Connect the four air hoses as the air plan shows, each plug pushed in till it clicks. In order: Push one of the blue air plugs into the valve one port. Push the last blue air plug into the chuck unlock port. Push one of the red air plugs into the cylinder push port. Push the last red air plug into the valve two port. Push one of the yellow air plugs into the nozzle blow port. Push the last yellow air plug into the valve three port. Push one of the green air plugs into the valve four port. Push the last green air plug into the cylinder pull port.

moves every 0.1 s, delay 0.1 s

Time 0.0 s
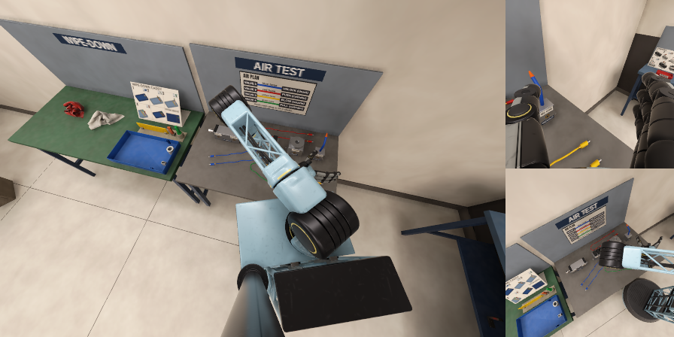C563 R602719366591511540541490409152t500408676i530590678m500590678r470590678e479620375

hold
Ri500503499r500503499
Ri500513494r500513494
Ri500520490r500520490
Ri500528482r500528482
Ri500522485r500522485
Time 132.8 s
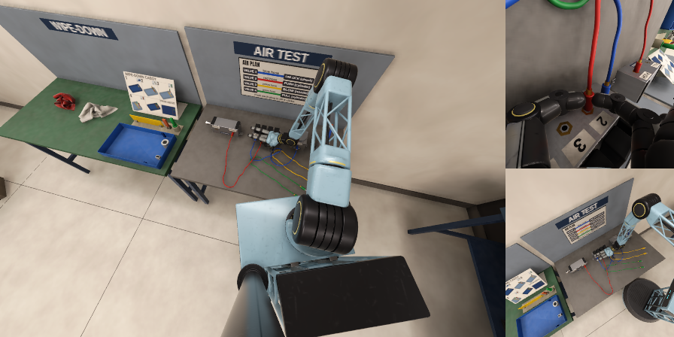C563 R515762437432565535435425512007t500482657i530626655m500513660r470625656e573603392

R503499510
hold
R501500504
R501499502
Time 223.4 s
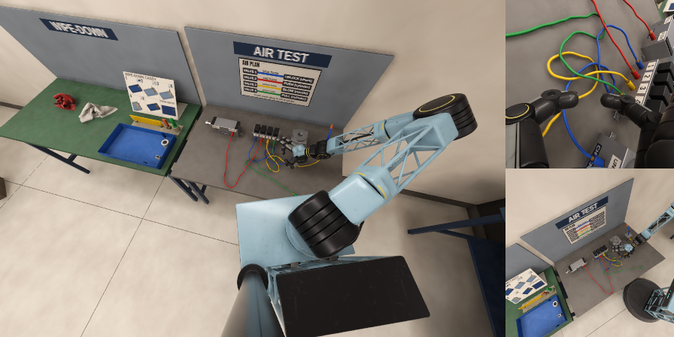C563 R553750397435571525473446580031t500472658i530625657m500526660r470625657e647602344

R509500469486514504500
R509500469486514503500
R509500470486514501500
R509500471485514499500
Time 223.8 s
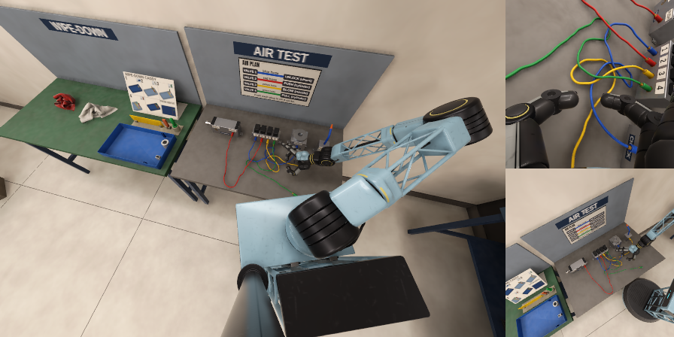C563 R556750384436573524492462592031t500472658i530625657m500526660r470625657e651600338

R508500472485514496500
R507501475486513493500
R505501476487512491500e528525453
R506500478488511488500e526530454
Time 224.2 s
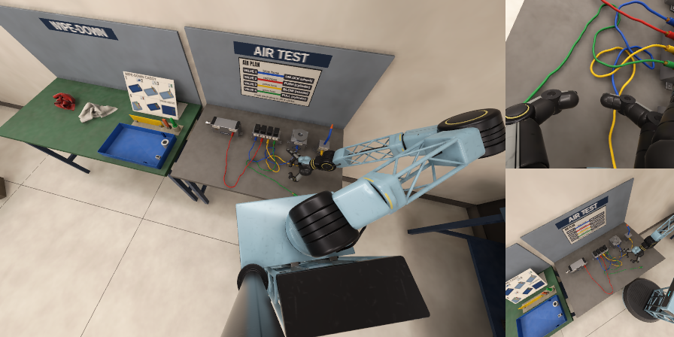C563 R560750373445581521509482598031t500472658i530625657m500526660r470625657e657600328

R504499480488511487500e517527468
R504499484489510485500e507520487
R503500485490510485500e500514502
R505500485491510484500e497511510
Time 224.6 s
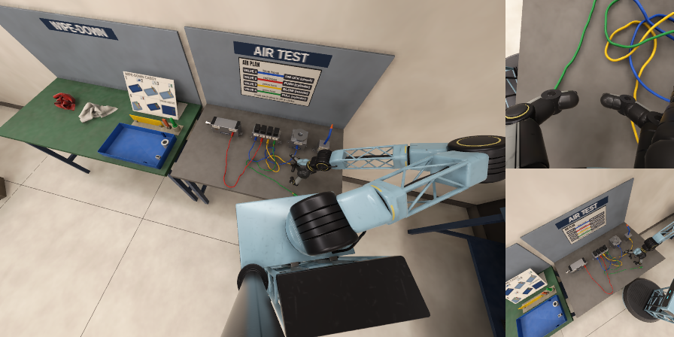C563 R562750365464592513522495597031t500472658i530625657m500526660r470625657e665611314

R505500484492511484500e493508518
R504501484492511484500e491506524
R504501484492511484500e487506530
R504503483492511484500e486511531
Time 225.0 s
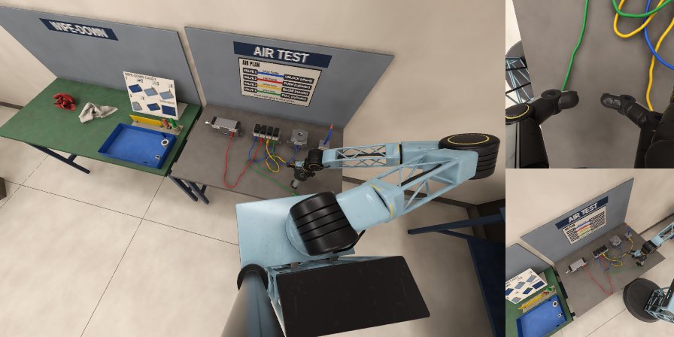C563 R565751358485599506537500593031t500472658i530625657m500526660r470625657e663614319

R504504481493512484500
R504507479494512484500
R505509479495512485500
R505511480496512487500e488522522
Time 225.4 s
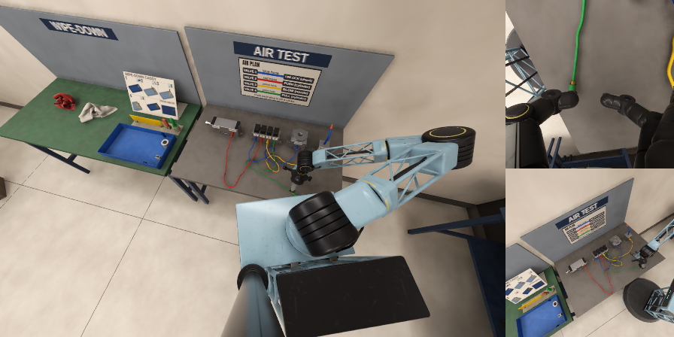C563 R568753350506600498552499585031t500472658i530625657m500526660r470625657e658619329

R505512481497511490500e491523514
R505512483498509492500e494519510
R504510487498506494500e494515508
R502507493499503496500
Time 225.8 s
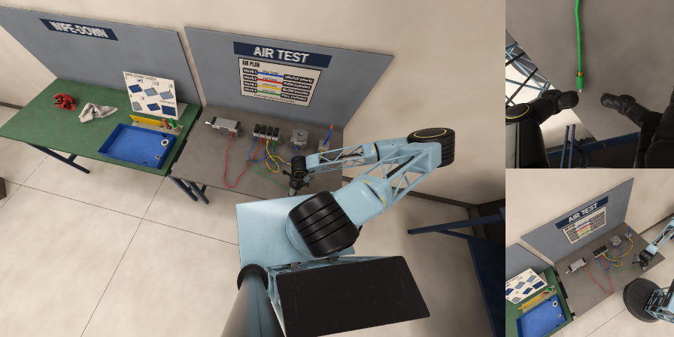C563 R570758342519598492564494576031t500472658i530625657m500526660r470625657e654629335

hold
hold
hold
R497507498499499501500
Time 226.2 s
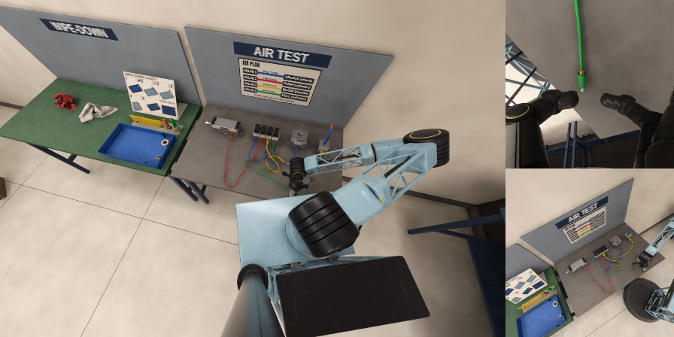C563 R570758341520598491565493576031t500472658i530625657m500526660r470625657e654630336

R494514495498499502500
R494518495498499502500e497516502
R495517496498499502500e498516500
R497517498499499501500e498514501
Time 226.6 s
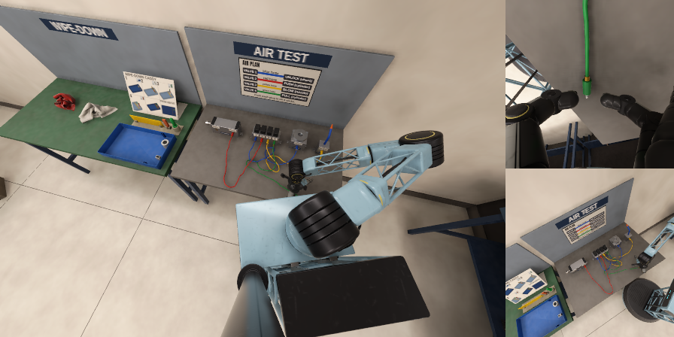C563 R569764340518598489564496577031t500472658i530625657m500526660r470625657e653633337

R498515498e498512501
R499512499e498511500
R500510500e499509499
R500508500
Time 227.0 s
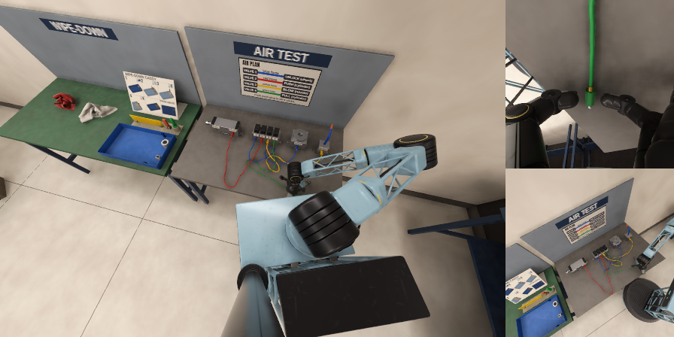C563 R568769339518598489564497577031t500472658i530625657m500526660r470625657e652639337

R500506500
hold
R500501500
hold
hold
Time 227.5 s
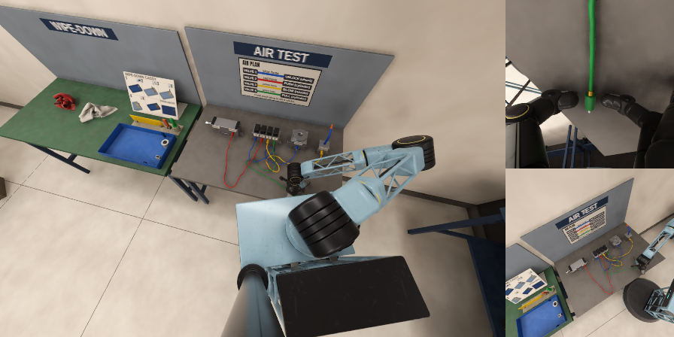C563 R568771339518598489564497577031t500472657i530625657m500526660r470625657e652641337

Rt500501500m500499500
R500500500t500504500m500495500
hold
Rt500504500m500495500
Rt500503500m500495500
R500500500500501500500t500503500m500495500
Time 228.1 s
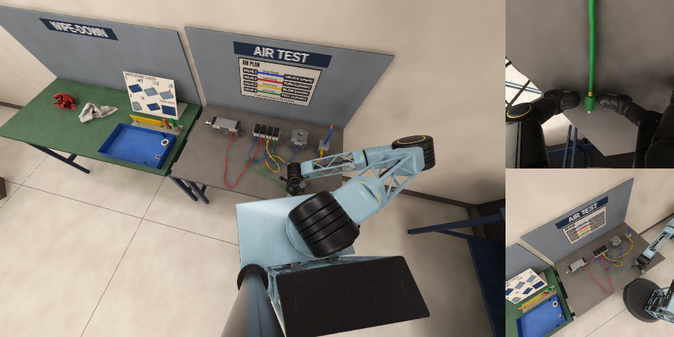C563 R568771339518598489564497577023t500475657i530625657m500521660r470625657e652641337

Rt500503500m500495500
Rt500503500m500495500
Rt500504500m500495500
R500500500500501500500t500504500m500495500
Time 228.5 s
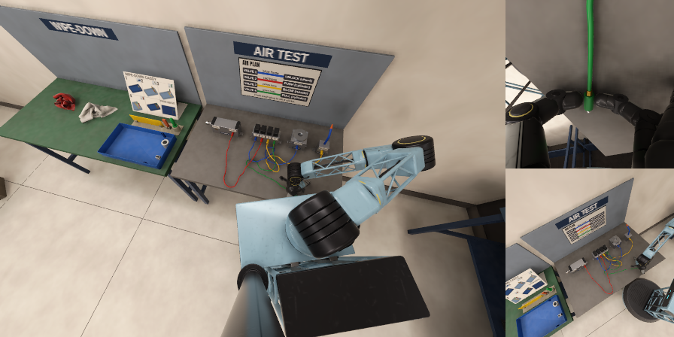C563 R568771339518598489564497576014t500478658i530625657m500516660r470625657e652641337

Rt500501499m500496498
Rt500506496i500495505m500487492r500495504
Rt500512493i500493506m500479486r500493506
Rt500514492i500493506m500478485r500493506
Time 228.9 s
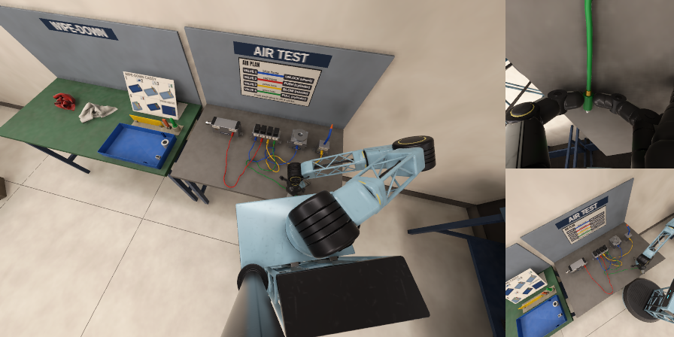C563 R568771339517598489565497576010t500480657i530624657m500513660r470624658e652641337

Rt500515492i500492506m500477486r500492506
Rt500515492i500492506r500492506
Ri500492506r500492506
Ri500492506r500492505
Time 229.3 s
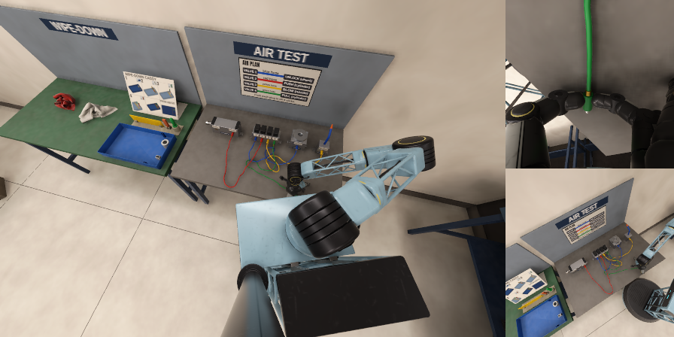C563 R568771340518598489565497576008t500481657i530619661m500512659r470614665e652641337

Rr500492505
R500498500i500492506r500493504
R500492500r500492504
R500483501e503488498
